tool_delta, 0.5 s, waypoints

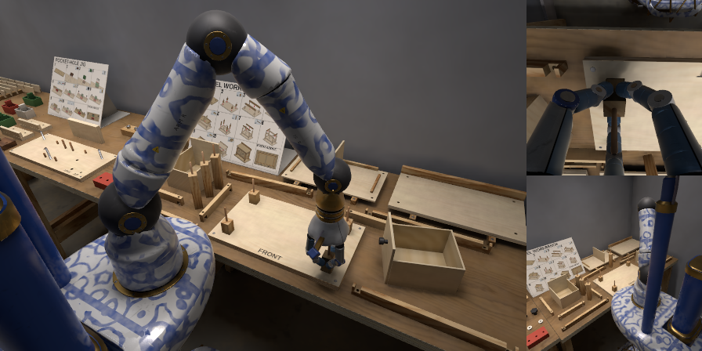R 123 636 556, 2 100 1, -52 0 85, 20, tips 0 -10 147, 8 6 147, -29 17 149. Base. Camera 697, -3 56 83, 100 5 0

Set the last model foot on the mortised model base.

R501501511500500500485t500500499i497501500m506497499 B500500500
